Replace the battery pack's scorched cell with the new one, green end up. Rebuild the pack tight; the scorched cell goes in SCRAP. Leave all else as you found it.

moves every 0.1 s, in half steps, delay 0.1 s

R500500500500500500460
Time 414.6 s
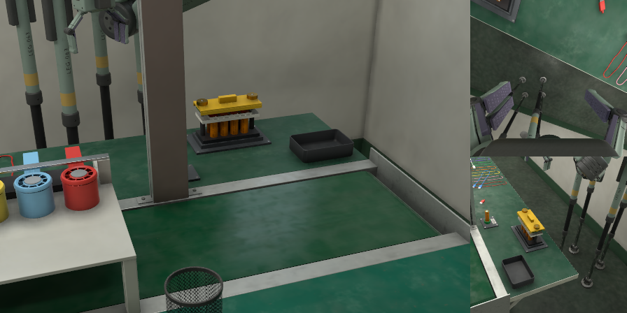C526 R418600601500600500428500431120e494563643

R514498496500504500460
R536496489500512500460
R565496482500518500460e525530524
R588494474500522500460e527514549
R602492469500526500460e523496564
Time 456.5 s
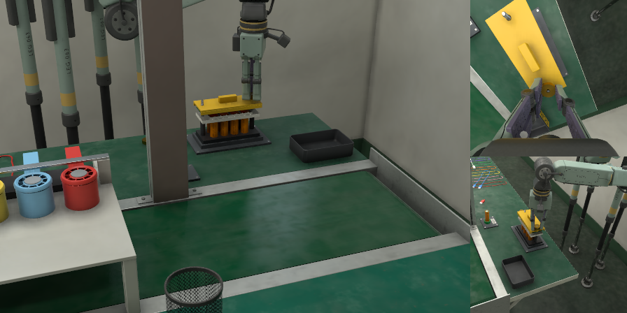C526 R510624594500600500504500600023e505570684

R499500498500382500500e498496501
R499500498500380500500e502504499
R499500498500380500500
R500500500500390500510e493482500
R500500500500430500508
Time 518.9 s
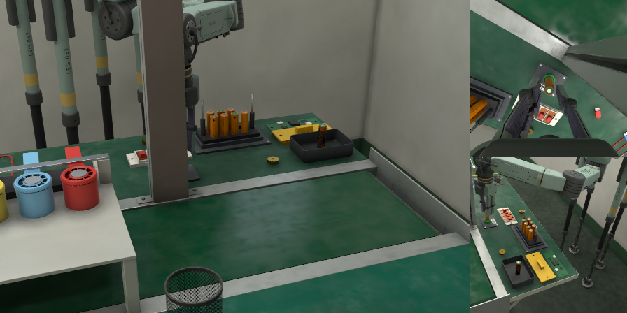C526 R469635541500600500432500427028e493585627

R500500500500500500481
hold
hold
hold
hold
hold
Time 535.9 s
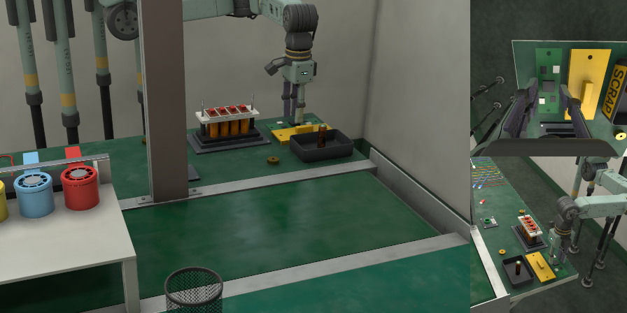C526 R538647612500600500533500406038e509592698

hold
R500504500
hold
R500500500500502500476
hold
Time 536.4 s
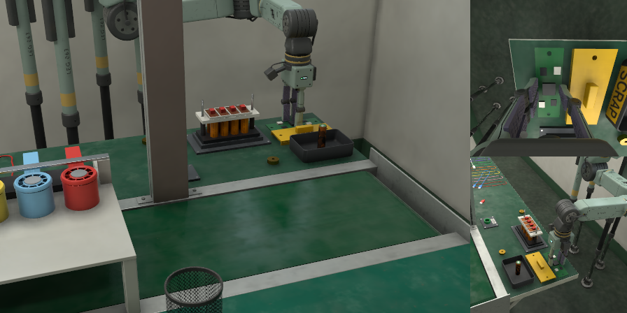C526 R538649613500600500533500406038e509593698

hold
hold
hold
hold
hold
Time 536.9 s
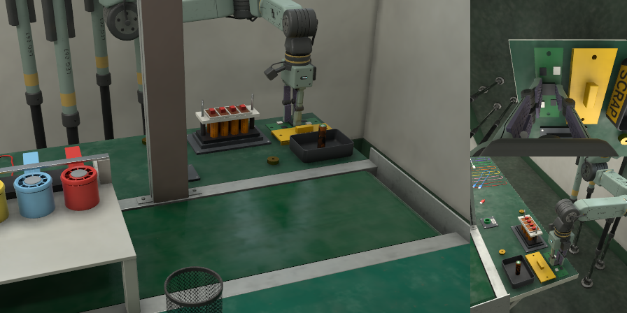C526 R538649613500600500532500405023e509593698

hold
hold
hold
R500482500
R500460500
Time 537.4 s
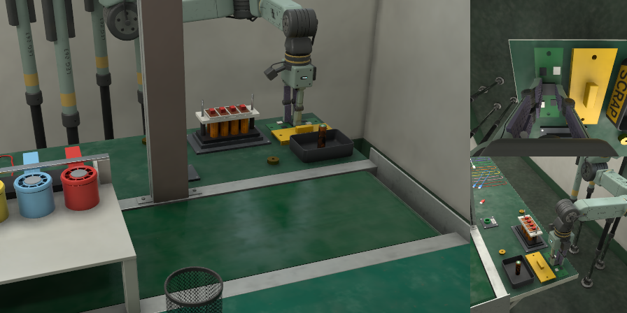C526 R538648613500600500532500405023e509592698

R497434499
R492412495
R483406489
R472406483
R455414475
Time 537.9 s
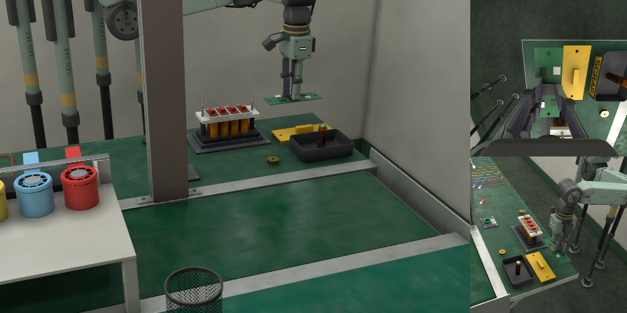C526 R534625610500600500532499405023e507581695

R440426467
R429442461
R422456458
R417470454
R416482452
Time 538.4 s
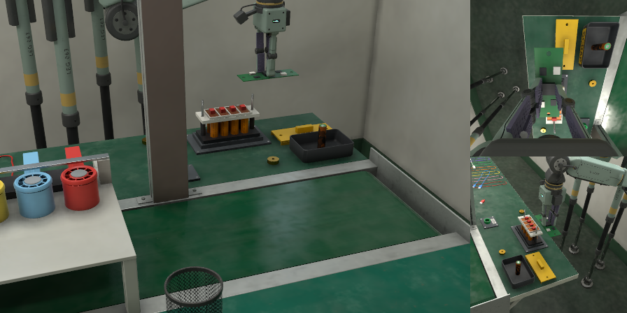C526 R515610600501600500532500405023e506571687

R413490452
R417498454
R439518466
R458536475
R478540488
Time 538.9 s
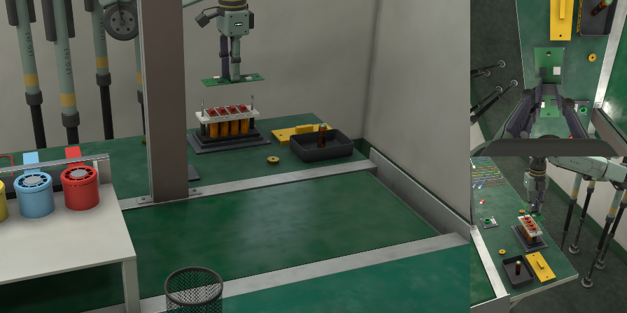C526 R496613589500600500532500405023e505569677

R493532497
R501520502
R500510500
R500504500
R500502500
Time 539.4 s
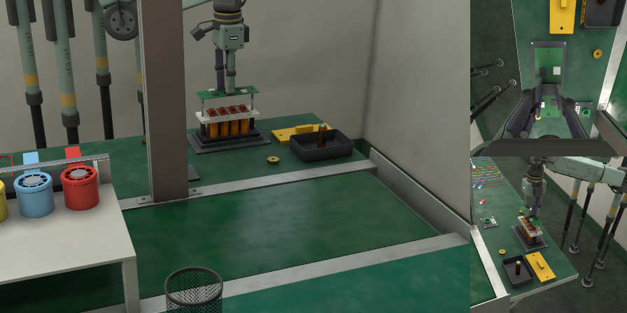C526 R495618589500600500532500405023e506572677

hold
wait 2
R500502500
R500506500500498500500
R500510500
R502514499
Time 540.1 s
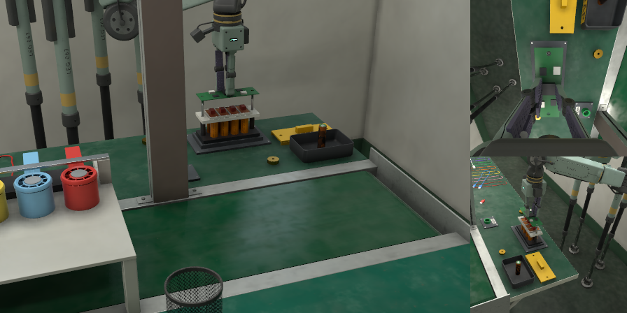C526 R495619589500600500533500406023e506572677

R503526501
R500534500
R500530500
R500520500
hold
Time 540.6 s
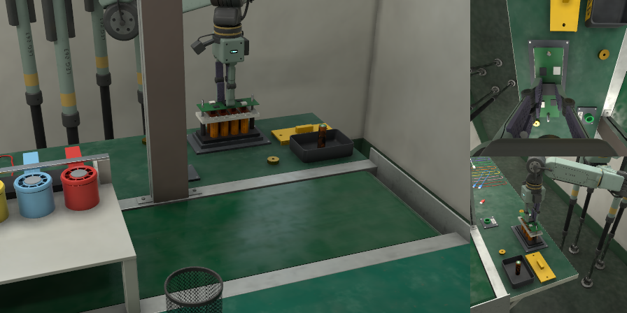C526 R495627588500600500533500406023e507576678

R500502500
hold
hold
R500500500500500500510
hold
hold
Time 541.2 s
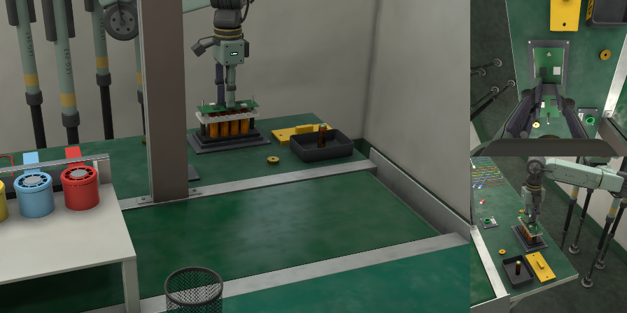C526 R495627588500600500533500406027e507576678

hold
hold
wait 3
R501480502
R508460502500500500497
R532450505
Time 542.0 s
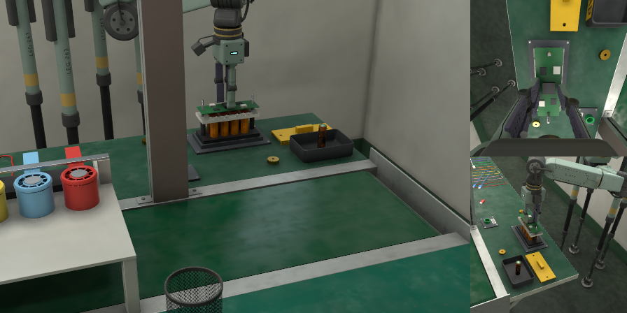C526 R495624589500600500533500406033e507574678

R558454508
R581470511
R595490514
R601504515
R602514514
